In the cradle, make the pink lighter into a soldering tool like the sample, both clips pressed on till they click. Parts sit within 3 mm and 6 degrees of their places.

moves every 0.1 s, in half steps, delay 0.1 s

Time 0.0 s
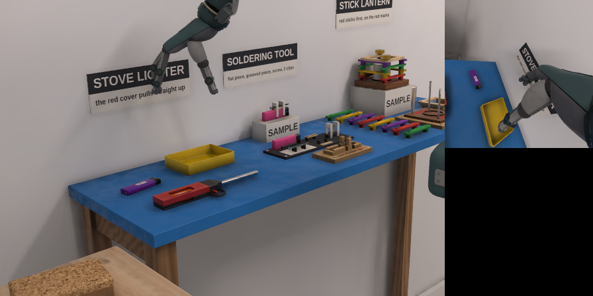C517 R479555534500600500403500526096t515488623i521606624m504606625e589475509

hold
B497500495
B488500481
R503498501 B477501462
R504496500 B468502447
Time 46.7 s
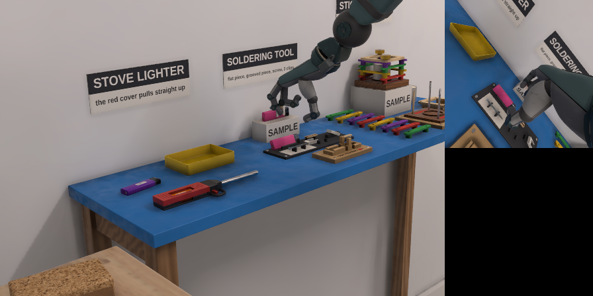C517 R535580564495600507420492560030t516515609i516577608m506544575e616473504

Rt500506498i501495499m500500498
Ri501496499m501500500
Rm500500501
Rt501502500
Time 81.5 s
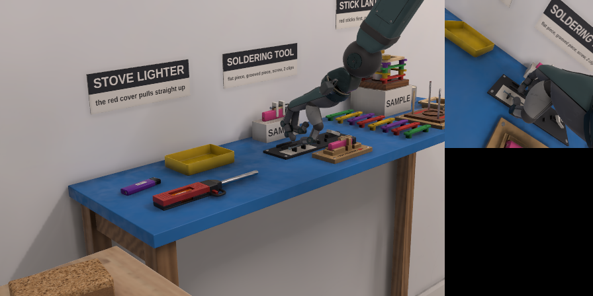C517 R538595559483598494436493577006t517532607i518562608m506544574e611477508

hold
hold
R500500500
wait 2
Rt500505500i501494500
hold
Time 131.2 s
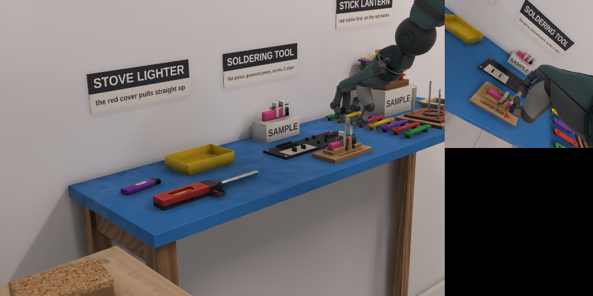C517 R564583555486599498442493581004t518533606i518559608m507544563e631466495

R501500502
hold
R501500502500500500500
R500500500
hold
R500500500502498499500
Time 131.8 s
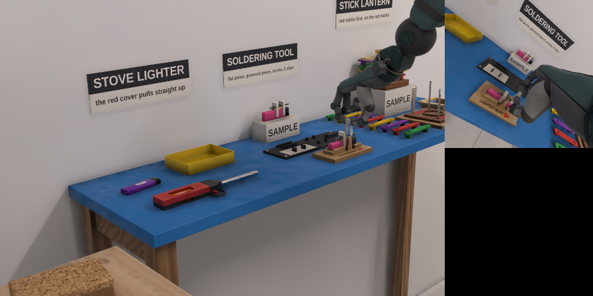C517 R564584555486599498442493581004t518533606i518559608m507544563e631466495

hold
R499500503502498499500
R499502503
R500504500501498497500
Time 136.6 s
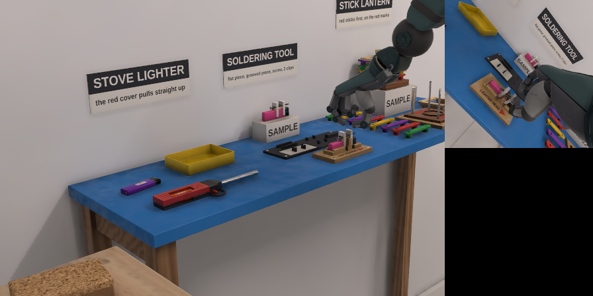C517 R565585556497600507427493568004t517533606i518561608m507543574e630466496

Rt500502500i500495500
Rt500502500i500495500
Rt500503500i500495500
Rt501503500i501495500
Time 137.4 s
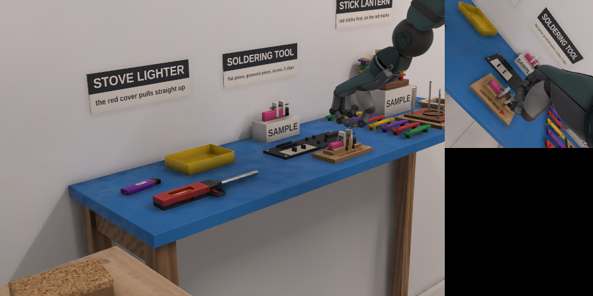C517 R565585556497600507427493568000t518538606i519552608m507543574e630466496

R500504500t500504500
R500512500t500501499i500498499
R500516500t500501498i500497498m500500498
R500516500m500500497
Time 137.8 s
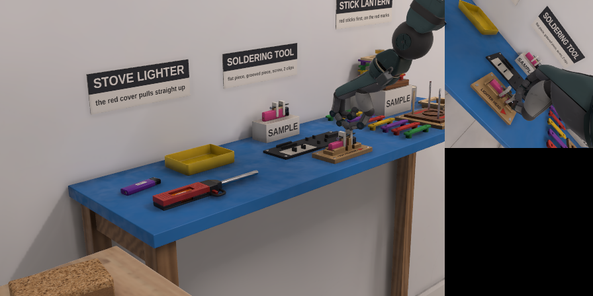C517 R565587556497600507427493568000t517540606i519551608m507543574e629467497

R502518499t501504498i501496498m500500497
R502524499t502509496i502492496m500500497
R502530499t502514493i502488493m500500497
R502534499m500500497
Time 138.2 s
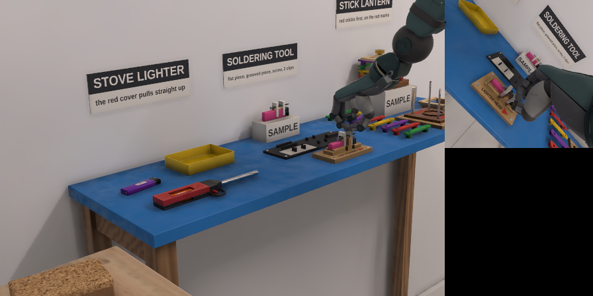C517 R565588556496600507427492568000t517540604i520551606m507543570e628467498

R502536499m500500497
R502540499i502488494m500500497
Rm500500497
Ri502488495m500500497
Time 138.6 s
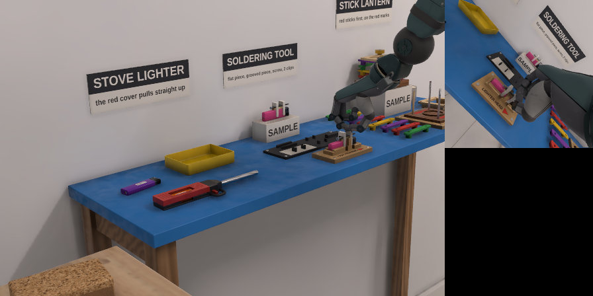C517 R565588556495600508427491568000t517540603i520551604m507543566e627468499

R503532501
R502522499t503513495m500501498
R498504497498498497500
R494484494499496498500m500501499
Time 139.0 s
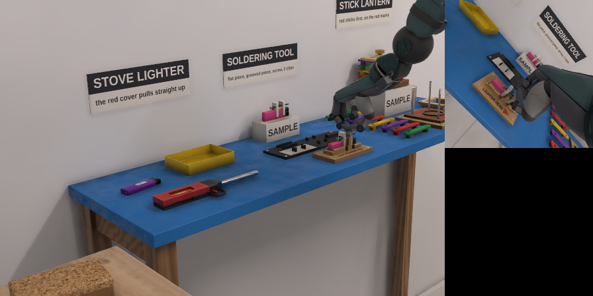C517 R564588555497600506426493567000t517540605i520550606m507544563e628467498

R487482491502494499500
R483488487500494500500t503514492i503488492
R484496489500496500500
R490500492
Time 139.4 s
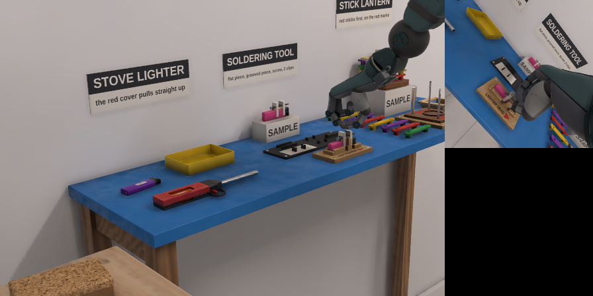C517 R561585553497600507424493564000t517540606i519550607m507545563e629467496

hold
R499500498500500500500
hold
R500502500t503512493i502490493m500501498
R500506500t502506496i501495496m500501497
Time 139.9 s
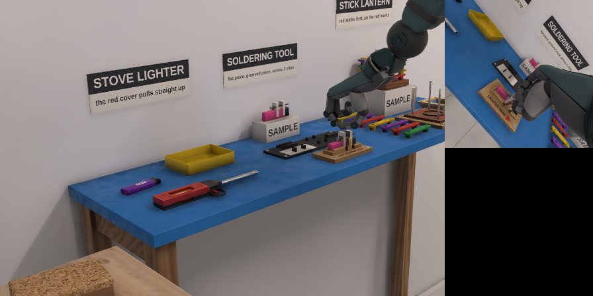C517 R561585552497600507423493564000t517540606i519550607m507545563e629467496

R498512501t501502499i500499499
R498514501t501500499i500501500m500500501
R500516500m500499504
R502518499t501503498i501497498m500499506
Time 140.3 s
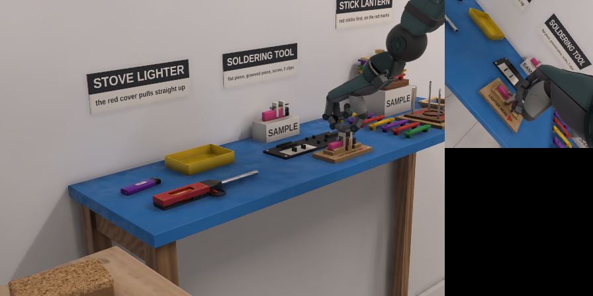C517 R560587552496600507423493564000t517540605i519551607m507545561e627467497

R502524499t502509496i502492496
R502530499t503513493i503488493m500500501
R502536499t503513494m500500498
R502538499
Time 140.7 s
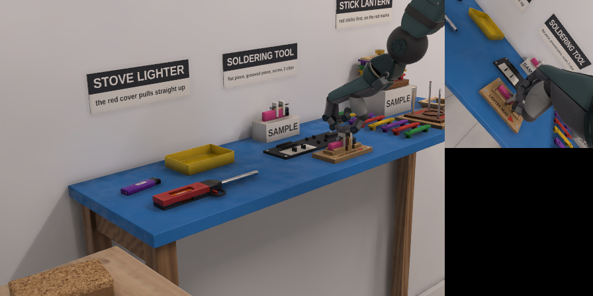C517 R560588552495600507424492564000t517540603i520551605m507544566e626468498

R502538499i502488495
R502540499
R502538499
R502534499
R503526501t503514495m500501499
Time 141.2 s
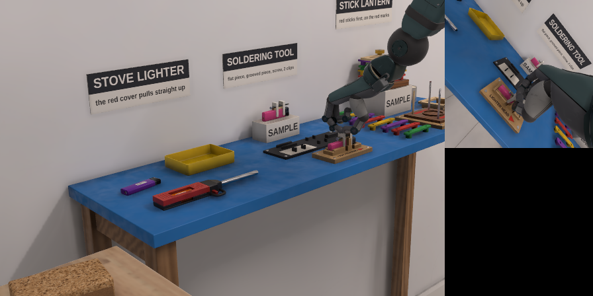C517 R560588552495600507424492564000t516540603i520550604m507544564e626468498

R503512501
R503498501
R501492502
R502488503i502488492
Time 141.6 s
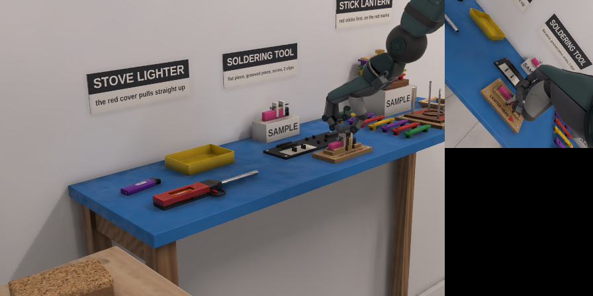C517 R560587552496600506423493564000t516541606i520550607m507545563e628467497

R501488502
R500492500t503514492
hold
hold
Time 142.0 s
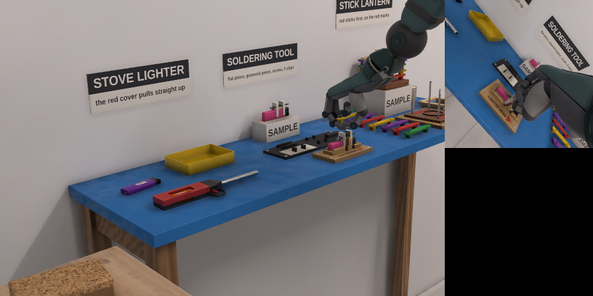C517 R560585552496600506423493564000t516541606i520550607m507545563e629467496

hold
R500494500t503509494i502492494m500499501
R503486501t501495501i499508500m500499505
R515476502500502500500t499479503i497525502m499499508
R528468503500504500500t499473503i497529502m499499509
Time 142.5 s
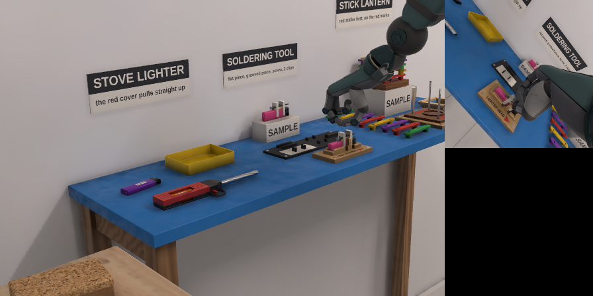C517 R562582552497600507424493565002t517535607i518559608m507544568e631466494

R544464505500508500500t498480502i497521501
R552466507500510500500t500490499m500500504
R543476508500510500500
R528486506i500499500
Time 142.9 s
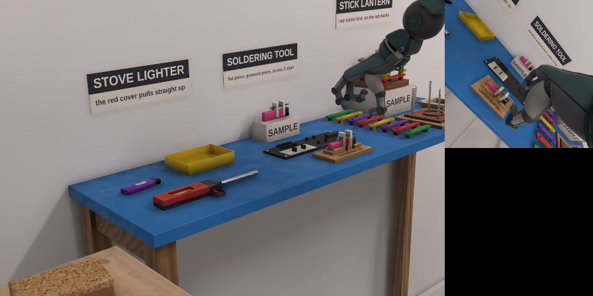C517 R571575554497600507428493569032t516515608i515580609m506544574e640464487

R515494505i500499500
R508496502500502500500
R504498502
hold
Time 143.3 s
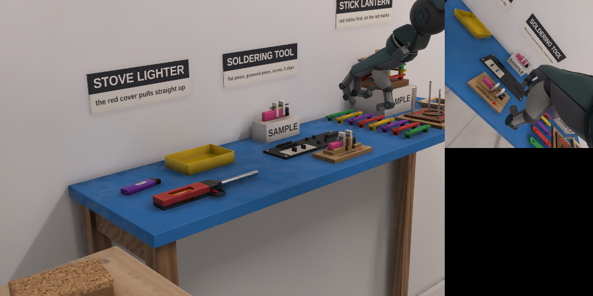C517 R573574554497600507430493571032t516514608i516579609m506544575e641463486

hold
hold
hold
hold
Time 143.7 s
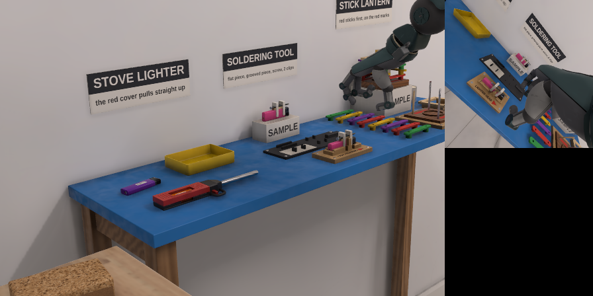C517 R573574554497600507430493571032t516514608i516579609m506544575e641463486

hold
hold
hold
hold
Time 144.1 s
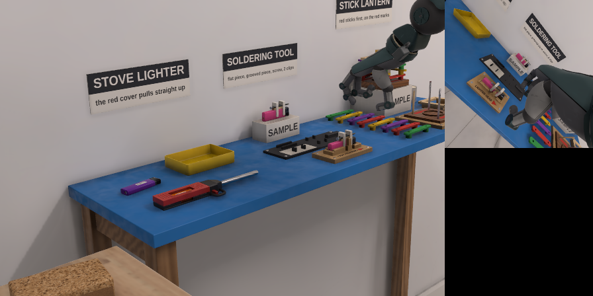C517 R573574554497600507430493571032t516514608i516579609m506544575e641463486

done
